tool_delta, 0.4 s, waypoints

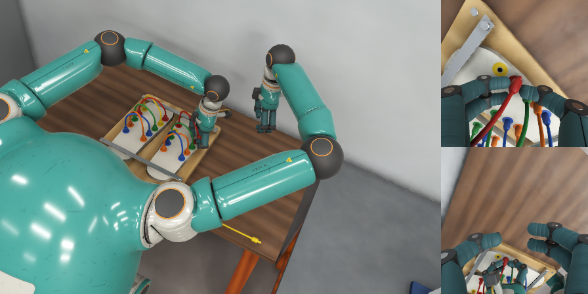R 244 817 791, 0 100 -2, 15 -2 -99, 32, tips 0 -25 129, 12 24 131, -12 24 131. L 68 931 801, -12 99 5, 29 9 -95, 11, tips 0 15 130, 12 -14 131, -12 -14 131. Base. Camera 1752, 12 76 64, 99 -15 0

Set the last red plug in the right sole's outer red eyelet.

R500500501500500500501t500500500i500500500m500500500 L500499489490511500499t500500499i500499500m500500500 B500500500
